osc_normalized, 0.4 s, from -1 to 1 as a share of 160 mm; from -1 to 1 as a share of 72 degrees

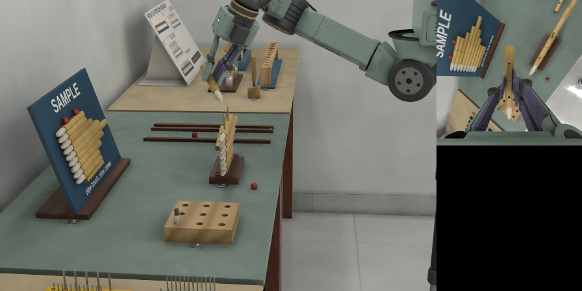R 692 256 1096, 45 -5 -89, -82 -43 -39, 15. Base. Camera 452 1819 1460, 14 -94 -32, -99 -14 -2

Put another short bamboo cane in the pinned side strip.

[-0.072, -0.531, -0.206, 0.100, 0.276, -0.262, 0.99, 0.000, 0.000, 0.000]
